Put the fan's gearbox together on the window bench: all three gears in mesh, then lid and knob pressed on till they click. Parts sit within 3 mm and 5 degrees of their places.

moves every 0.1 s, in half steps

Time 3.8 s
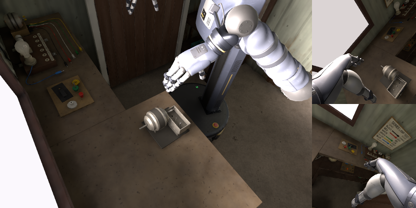C554 R495626466500600500404500474096t515488623i521606624m504606625r487607622l472604602e497587550 L531619361500600500596500527096t515512623i521394624m504394625r487393622l472396602e618618357

hold
B501500504
B504500515
B507500530
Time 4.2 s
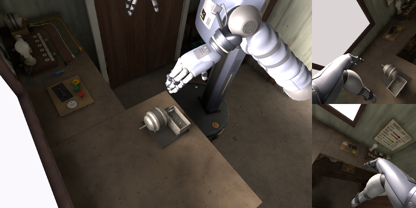C554 R495626463500600500404500471096t515488623i521606624m504606625r487607622l472604602e495587548 L534619359500600500596500529096t515512623i521394624m504394625r487393622l472396602e620618358

L500502497 B510500543
R501500494 L502502496 B514501554
L503500498 B516501563
B517501568
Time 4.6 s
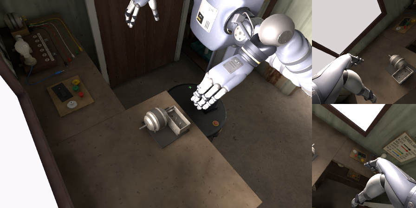C554 R497626442500600500411500454096t515488623i521606624m504606625r487607622l472604602e483587528 L553619346500600500589500546096t515512623i521394624m504394625r487393622l472396602e637618360

L502500499 B517501570
B518501571
B517501567
B515501560
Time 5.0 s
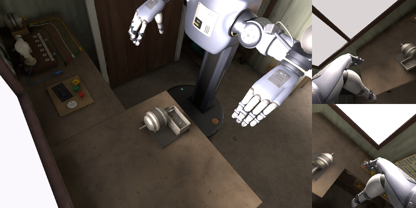C554 R504626418500600500423500437096t515488623i521606624m504606625r487607622l472604602e472587500 L579619337500600500577500563096t515512623i521394624m504394625r487393622l472396602e658619368

B513501551
B510501540
L498498504 B506500526
B503500511
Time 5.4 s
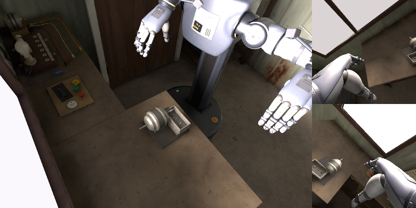C554 R509626407500600500430500429096t515488623i521606624m504606625r487607622l472604602e468587482 L593619334500600500570500571096t515512623i521394624m504394625r487393622l472396602e669619375

R498500504 L495498504
hold
hold
hold
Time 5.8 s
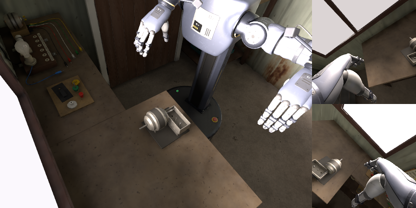C554 R508627407500600500430500429096t515488623i521606624m504606625r487607622l472604602e468587481 L592619334500600500570500571096t515512623i521394624m504394625r487393622l472396602e669618375

hold
hold
Ri498500500m500487500r500495501
Ri496500500m500461491r500472499l501485506
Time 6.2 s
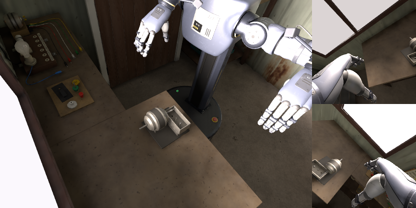C554 R509627407500600500430500429096t515488623i520606624m504598625r487603622l472604603e468587481 L592619334500600500570500571096t515512623i521394624m504394625r487393622l472396602e669618375

Ri495500500m501444468r501440477l505454502
Rm502455454r502442452l507437477
Ri498500500m502478461r505468448l506454454
Rr502494469l504483458
